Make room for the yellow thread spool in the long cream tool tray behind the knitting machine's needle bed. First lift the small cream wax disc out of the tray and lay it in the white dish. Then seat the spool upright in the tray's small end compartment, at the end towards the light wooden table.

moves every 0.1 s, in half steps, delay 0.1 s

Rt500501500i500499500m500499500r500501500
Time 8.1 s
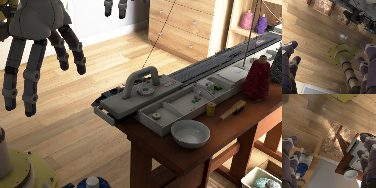C531 R436616447500600500538500593202t529383735i529616735m471616735r471384735e345561379 L484600584500600500462500407202t529617735i529383735m471383735r471617735e448511697

R504502501500496500500t500512500i500488500m500488500r500512500
R511504502498490499500e505486507
R523506501496480499500t500510499i500489499m500489499r500511499e510474513
R531506503493472496500t500506499i500490499m500490499r500510499e514472517
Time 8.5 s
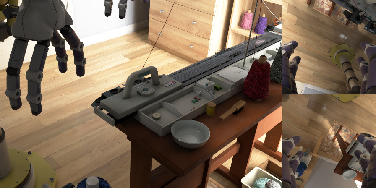C531 R438617448500600499533501594184t529395735i529605735m471605735r471395735e345561380 L484600584500600500462500407202t529617735i529383735m471383735r471617735e448511697

R539508504491468495500t500505500i500489500m500489500r500511500e523484520
R543512502490464497500t500506500i500488500m500488500r500512500
R546512502490464497500t500508500i500488500m500488500r500512500
R547512504490462497500t500508500i500488500m500488500r500512500
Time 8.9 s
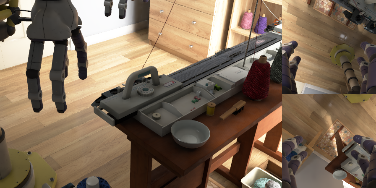C531 R446618448502600494509506599162t529403734i529591735m471591735r471409735e350557384 L484600584500600500462500407202t529617735i529383735m471383735r471617735e448510696

R549510505488462495500t500508500i500488500m500488500r500512500
R547510504488462495500t500508500i500488500m500488500r500512500
R547512506487462497500t500509500i500488500m500488500r500512500
R546512505489464498500t500510500i500488500m500488500r500512500
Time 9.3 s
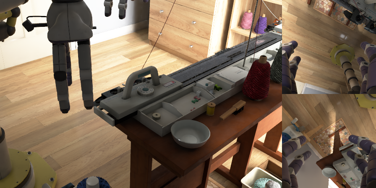C531 R456621448505599488482513598136t529414734i529576734m471576734r471424734e357558389 L484600584500600500462500407202t529617735i529383735m471383735r471617735e448510696

R549512508489462498500t500510500i500488500m500488500r500512500
R550510506487462500500t500510500i500488500m500488500r500512500
R549512508486462498500t500510500i500488500m500488500r500512500
R547512509486464498500t500511500i500488500m500488500r500512500
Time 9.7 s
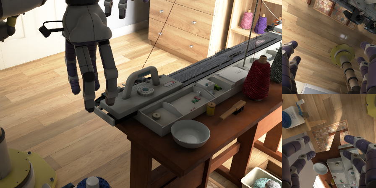C531 R465623449507598483459518589112t529425734i529563734m471563734r471437734e364558395 L484600584500600500462500407202t529617735i529383735m471383735r471617735e448510696

R546512511487464500500t500512500i500488500m500488500r500512500
R548512512486462501500t500512500i500488500m500488500r500512500
R549512513486462501500t500512500i500488500m500488500r500512500
R548512515486462501500t500512500i500488500m500488500r500512500
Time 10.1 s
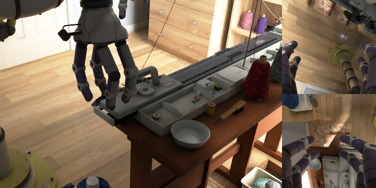C531 R476626451511597477433524570078t529442734i529546735m471546735r471454735e370558402 L484600584500600500462500407202t529617735i529383735m471383735r471617735e448510696

R545512515486464501500t500512500i500488500m500488500r500512500
R547514516486462504500t500512500i500488500m500488500r500512500
R547514519486464504500t500512500i500488500m500488500r500512500
R546514521486464504500t500512500i500488500m500488500r500512500
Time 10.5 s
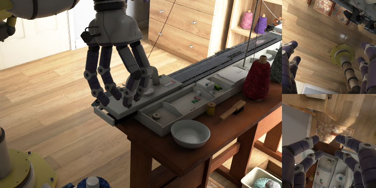C531 R485628454513595472416526548047t529458734i529531735m471531735r471469735e377558409 L484600584500600500462500407202t529617735i529383735m471383735r471617735e448510696

R546516524485464503500t500512500i500490500m500490500r500510500
R546516524485462505500t500512500i500495500m500495500r500505500
R544516525485462505500t500512500i500497500m500497500r500503500
R543516527485464505500t500502499i500494498m500494498r500506498
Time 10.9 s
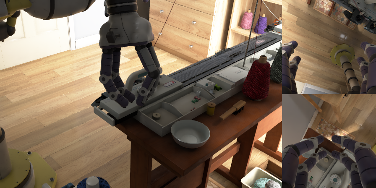C531 R495631458516593467405524522021t529474734i529521735m471521735r471479735e384559419 L484600584500600500462500407202t529617735i529383735m471383735r471617735e448510696

R541520530486464507500t500509496i500481493m500481493r500519493
R541520532486464507500t500504499i500495498m500495498r500505498
R539522534485464508500t500511497i500490496m500490496r500510496
R538522535485464508500t500499502i500511504m500508503r500492503
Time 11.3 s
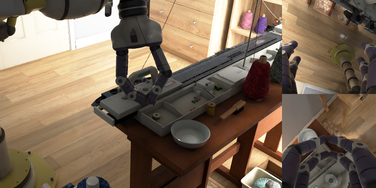C531 R503635464518591462402518495001t529482732i529509731m471512732r471488732e389560428 L484600584500600500462500407202t529617735i529383735m471383735r471617735e448510696

R538522538485464508500t500499500i500501501m500499500r500501500
R536524538485464508500t500496503i500510504m500508503r500493503
R533524539485466508500m500505502r500495502
R528522538488470508500
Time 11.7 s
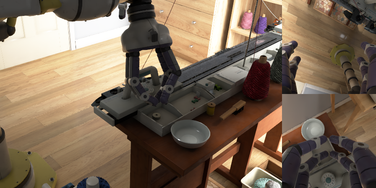C531 R510639470520589459404509472006t529482733i529514733m471514733r471486733e395562440 L484600584500600500462500407202t529617735i529383735m471383735r471617735e448510696

R524518531489476506500
R517514523492482503500
R510508513496488502500
hold
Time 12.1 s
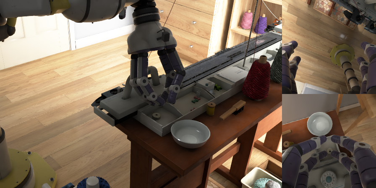C531 R515643476522587455410500456013t529481735i529519735m471519735r471481735e399564449 L484600584500600500462500407202t529617735i529383735m471383735r471617735e448510696

hold
R501502498
R497514495
R494526489
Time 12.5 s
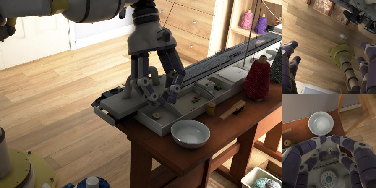C531 R516644477523587456411500454013t529481735i529519735m471519735r471481735e399564449 L484600584500600500462500407202t529617735i529383735m471383735r471617735e448511697

R494536489
R498538493
R500532497
R500520500
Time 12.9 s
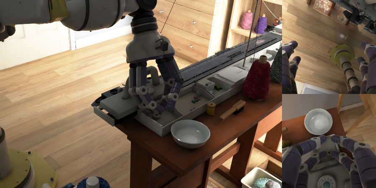C531 R515651475523587456411500454013t529481735i529519735m471519735r471481735e399567446 L484600584500600500462500407202t529617735i529383735m471383735r471617735e448511697

R500508500
hold
hold
hold
Rt500506500i500495500m500495500r500505500
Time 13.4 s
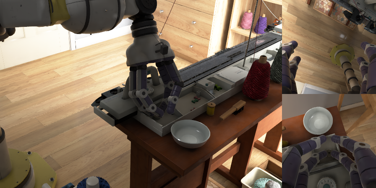C531 R515653475523587456411500454013t529481735i529519735m471519735r471481735e399568446 L484600584500600500462500407202t529617735i529383735m471383735r471617735e448511697

hold
Rt500506500i500495500m500495500r500505500
Rt500506500i500495500m500499500r500501500
Ri500495500m500499499
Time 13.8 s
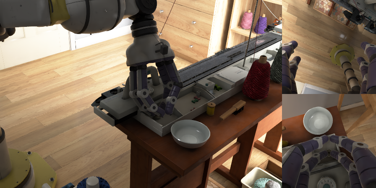C531 R515653475523587456411500454001t529488735i529514735m471516736r471484736e399568446 L484600584500600500462500407202t529617735i529383735m471383735r471617735e448511697

Rt500501499i500498499m500495498r500505498
Rt500501498i500497497m500493497r500507497
hold
Rt500502499i500497499
R500490500
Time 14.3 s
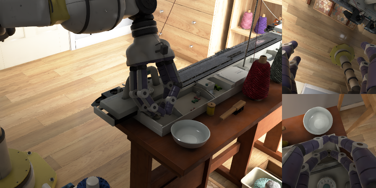C531 R515653475523587456411500454000t529489734i529512734m471516735r471484735e399568446 L484600584500600500462500407202t529617735i529383735m471383735r471617735e448511697

R500474500
R504454495500496500500
R513442488502490501500
R527448475502480501500
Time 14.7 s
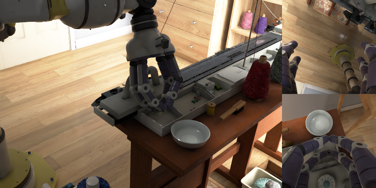C531 R515646475524587456412500452000t529489734i529512734m471516735r471484735e398566446 L484600584500600500462500407202t529617735i529383735m471383735r471617735e448511697

R537468466503472503500
R544488461504466501500m500493498
R549496455503464500500
R548500457501464498500
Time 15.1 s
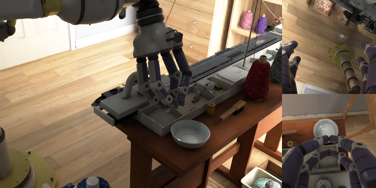C531 R523640468530588463424499435000t529489734i529512734m471517735r471484735e396563441 L484600584500600500462500407202t529617735i529383735m471383735r471617735e448511697

R546500458503464497500
R546502458501462496500
R546502458500462494500m500493497
R544504461498464493500
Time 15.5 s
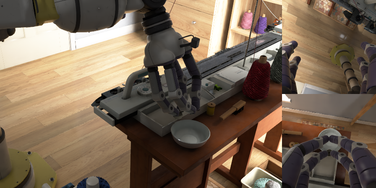C531 R533640460538588473443499418000t529489734i529512734m471517736r471484735e394566435 L484600584500600500462500407202t529617735i529383735m471383735r471617735e448511697

R537510466501470493500
R528518474500476494500
R517526483500486494500
R510522495500494494500
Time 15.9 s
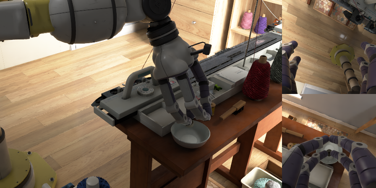C531 R540643454544588481461500408000t529489734i529512734m471517736r471484735e393570430 L484600584500600500462500407202t529617735i529383735m471383735r471617735e448511697

hold
R500504500
hold
hold
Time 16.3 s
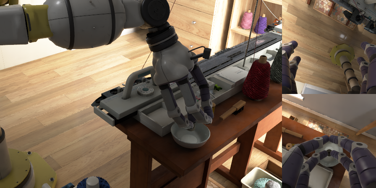C531 R541645454546587481462500408000t529489734i529512734m471517736r471484735e392572428 L484600584500600500462500407202t529617735i529383735m471383735r471617735e448511697

R501516498500494500500
R500532500500490500500
R500542500500488500500
R500540500500488500500
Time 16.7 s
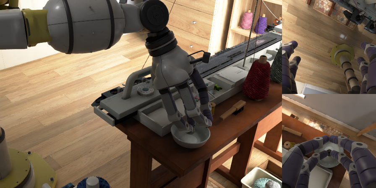C531 R541648454547587483465500406000t529489734i529512734m471517736r471484735e392574427 L484600584500600500462500407202t529617735i529383735m471383735r471617735e448511697

R500530503
R499522502
hold
hold
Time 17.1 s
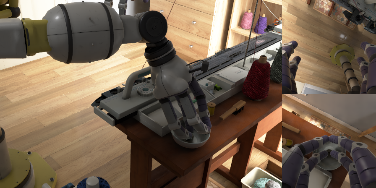C531 R541655454548587485470500405000t529489734i529512734m471517736r471484735e391577425 L484600584500600500462500407202t529617735i529383735m471383735r471617735e448511697

hold
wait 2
Rt500499500i500500499m500495498r500504498
Rt500495500i500504500m500499498r500500499
Rt500492500i500507500m500502499r500498499
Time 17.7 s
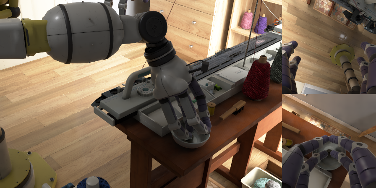C531 R541655454548587485470500405000t529488734i529512734m471516736r471483735e391577425 L484600584500600500462500407202t529617735i529383735m471383735r471617735e448511697

Rm500503499r500497499
Rm500503500
Rr500499500
hold
hold
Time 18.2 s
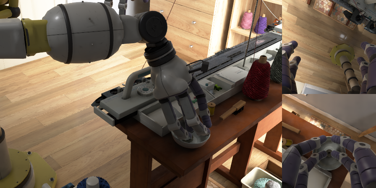C531 R541655454548587485470500405012t529481734i529519734m471519734r471481734e391577425 L484600584500600500462500407202t529617735i529383735m471383735r471617735e448511697

R500484500t500498500i500502500m500501500r500498500
R502464501
R503442505500498500500m500501500
R507436516500498497500
R522446542499498492500
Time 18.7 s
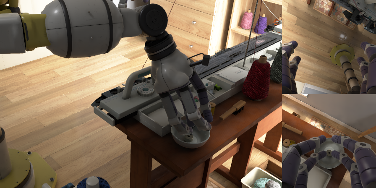C531 R542648454548586485471500404016t529479734i529521734m471520734r471479734e391574425 L484600584500600500462500407202t529617735i529383735m471383735r471617735e448511697

R534464568496496486500
R543486587493494484500
R547496593493494481500
R546502597494494479500
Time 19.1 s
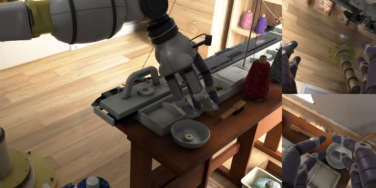C531 R548639466555582485473500404016t529479734i529521734m471521735r471479734e394571432 L484600584500600500462500407202t529617735i529383735m471383735r471617735e448510696

R545502594495494478500
R542504586496494480500
R537506571496494483500
R525512553498496487500
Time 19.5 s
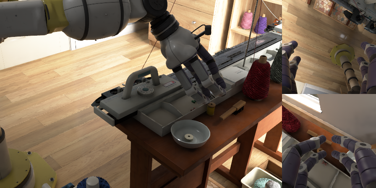C531 R558639485565574484477500403016t529479734i529521734m471520735r471479734e398573443 L484600584500600500462500407202t529617735i529383735m471383735r471617735e448510696

R515516531498498490500
R508512512
hold
R500500500
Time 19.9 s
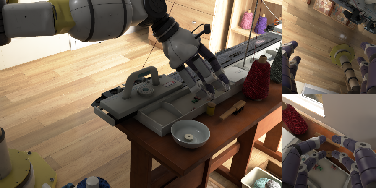C531 R562641493570570484478500402016t529479734i529521734m471520735r471479734e401575449 L484600584500600500462500407202t529617735i529383735m471383735r471617735e448511696

hold
hold
hold
R500510500
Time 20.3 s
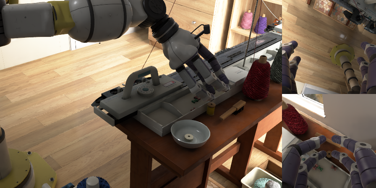C531 R562641493570569484478500402016t529479734i529521734m471520735r471479734e400575448 L484600584500600500462500407202t529617735i529383735m471383735r471617735e448511697

R500522500
R500532500
R500528500
R499520502
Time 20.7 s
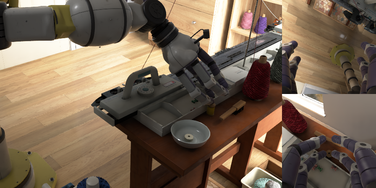C531 R562646493570570484479500402016t529479734i529521734m471520735r471479734e401577448 L484600584500600500462500407202t529617735i529383735m471383735r471617735e448511697

R500512500
R500508500
hold
hold
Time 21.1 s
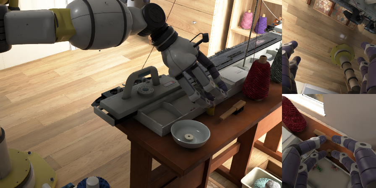C531 R562649493570569484479500402016t529479734i529521734m471520735r471479734e401579448 L484600584500600500462500407202t529617735i529383735m471383735r471617735e448511697

hold
Rt500504500i500496500m500495500r500504500
hold
Rt500504500i500496500m500495500r500504500
Rt500504500i500496500m500495500r500504500
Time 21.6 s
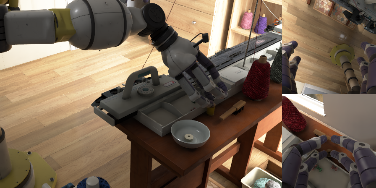C531 R562648493570569484479500402009t529483734i529518734m471517735r471482734e401579448 L484600584500600500462500407202t529617735i529383735m471383735r471617735e448511697

Rt500504500i500496500m500495500r500504500
Rt500504501i500496501m500500499r500499500
Rt500504500i500496500m500500499r500500499
Rt500504500i500495500
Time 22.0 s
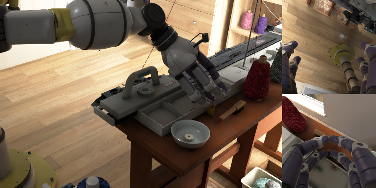C531 R562648493570570484479500402000t529488735i529513735m471515735r471482735e401579448 L484600584500600500462500407202t529617735i529383735m471383735r471617735e448511697

Rt500501499i500497499m500494499r500506499
Rt500504498i500494497m500490497r500510497
Rt500501499i500497498m500494498r500506498
hold
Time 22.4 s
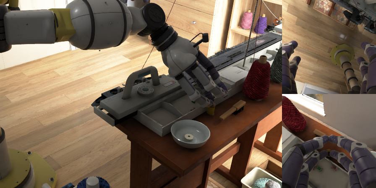C531 R562648493570570484479500402000t529489734i529511734m471515735r471482735e401579448 L484600584500600500462500407202t529617735i529383735m471383735r471617735e448511697

Rt500501499
R500490500
R500472500
R498450499
R497434497
R478434492i500498499
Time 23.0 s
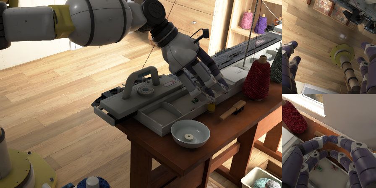C531 R562643493570569484479500402000t529488734i529511734m471515735r471482735e400576448 L484600584500600500462500407202t529617735i529383735m471383735r471617735e448511697

R452442482e470450443
R423462470e458448417
R405484463e450460402
R396500461
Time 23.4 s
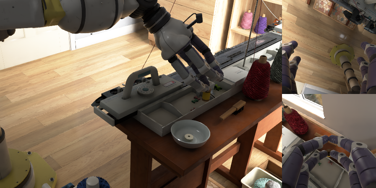C531 R553631490571568484478500402000t529488734i529511734m471515735r471482735e395566438 L484600584500600500462500407202t529617735i529383735m471383735r471617735e448511697

R395502460
R398506462
R398512462
R417526468
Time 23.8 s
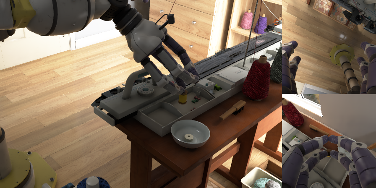C531 R532631482572568484479500402000t529488734i529511734m471515735r471482735e384561417 L484600584500600499462500407202t529617735i529383735m471383735r471617735e448511697

R447546478
R475558489
R493552496
R498534499
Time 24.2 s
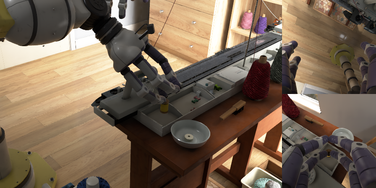C531 R519638478571568485479500402000t529488734i529511734m471515735r471482735e377564408 L484600584500600500462500407202t529617735i529383735m471383735r471617735e448511697

R499522502e502504501
R500514500
hold
hold
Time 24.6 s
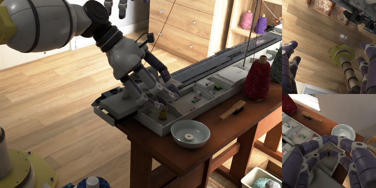C531 R519644478571569485479500402000t529488734i529511734m471515735r471482735e378566408 L484600584500600500462500407202t529617735i529383735m471383735r471617735e448511696

Rm500494498
hold
Rt500501500i500499499m500495498r500505498
Rt500496500i500503500m500499499r500501499
Rt500491500i500509500m500505499r500497499
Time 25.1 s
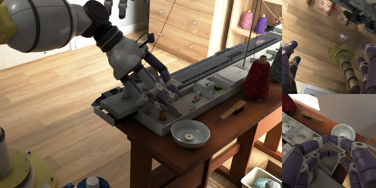C531 R519644478570569484479500402000t529488734i529512734m471515735r471482735e378566408 L484600584500600500462500407202t529617735i529383735m471383735r471617735e448511697

Rt500490501i500511501m500507500r500495500
Rm500507500r500495500
Rt500497500
Ri500501500
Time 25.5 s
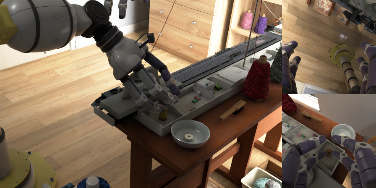C531 R519644478570569484479500402019t529478735i529522735m471522735r471478735e378566408 L484600584500600500462500407202t529617735i529383735m471383735r471617735e448511697

hold
R500492500
R500476500
R497456500
R496438502
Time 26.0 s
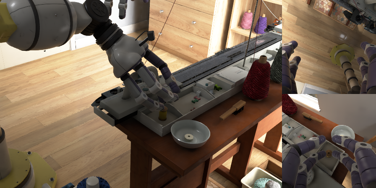C531 R519641478570569484479500402020t529477734i529523735m471523735r471477734e378565408 L484600584500600500462500407202t529617735i529383735m471383735r471617735e448511697

R493424502
R487414502e484450500
R483414504e482448500
R485416505e483452501
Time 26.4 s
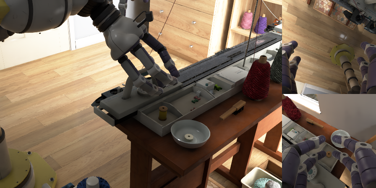C531 R517625478570569485479500402020t529477734i529523735m471523735r471477734e375557408 L484600584500600500462500407202t529617735i529383735m471383735r471617735e448511697

R486434504
R492450501
R494468500500500500500
R499486502
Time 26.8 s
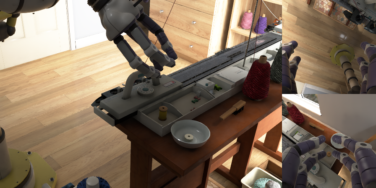C531 R514612479570569485479500402020t529477734i529523735m471523735r471477734e372549408 L484600584500600500462500407202t529617735i529383735m471383735r471617735e448511697

hold
hold
hold
hold
